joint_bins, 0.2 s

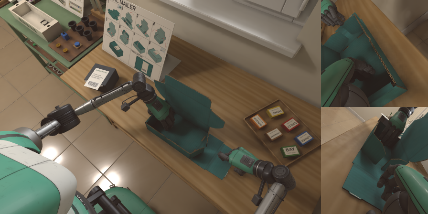R joints 51 34 -23 60 92 -92 -88, 556 -242 4, 0 25 -97, -1 97 25, 29, tips 16 17 107, 16 77 107, 6 44 74, -10 40 66, -22 39 60. L joints 52 26 -39 88 67 -89 -50, 520 92 27, 0 15 -99, -3 99 15, 85, tips 7 1 124, 21 -99 125, 4 -98 125, -12 -99 122, -28 -97 106. Torso joints 205. Base. Camera 257 -258 870, 33 39 -86, 66 -75 -9

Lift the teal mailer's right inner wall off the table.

128 128 128 127 128 128 128 78 128 128 128 128 128 128 128 128 128 128 128 128 128 128 128 128 128 128 127 127 129 127 226 128 128 128 128 128 128 128 128 128 128 128 128 128 128 128 128 128 128 128
